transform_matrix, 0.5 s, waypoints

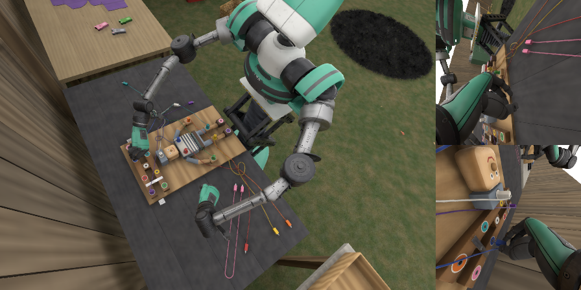R 685 -55 64, 71 1 -70, -1 100 1, 1, tips 23 36 125, 22 59 127, 5 44 116, -9 33 67, -20 34 60. L 520 256 66, 17 -41 -90, 92 39 0, 9, tips 21 -30 124, 21 -63 125, 5 -44 116, -9 -33 67, -20 -34 60. Base. Camera 671 409 928, -34 -33 -88, -83 55 12
right matrix: -0.705 -0.011 0.709 0.685 -0.001 1.000 0.014 -0.055 -0.709 0.009 -0.705 0.064; gripper: 0.001; thumb: 0.023 0.036 0.125; index: 0.022 0.059 0.127; middle: 0.005 0.044 0.116; ring: -0.009 0.033 0.067; little: -0.020 0.034 0.060
left matrix: -0.350 0.921 0.171 0.520 0.826 0.389 -0.407 0.256 -0.441 -0.001 -0.897 0.066; gripper: 0.009; thumb: 0.021 -0.030 0.124; index: 0.021 -0.063 0.125; middle: 0.005 -0.044 0.116; ring: -0.009 -0.033 0.067; little: -0.020 -0.034 0.060
base: 0.000 0.000 0.000

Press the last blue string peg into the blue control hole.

right matrix: -0.705 -0.011 0.709 0.685 -0.001 1.000 0.014 -0.055 -0.709 0.009 -0.705 0.059; gripper: 0.000; thumb: 0.023 0.045 0.123; index: 0.021 0.052 0.125; little: -0.019 0.034 0.060
left thumb: 0.022 -0.030 0.124; ring: -0.009 -0.033 0.068; little: -0.019 -0.035 0.060
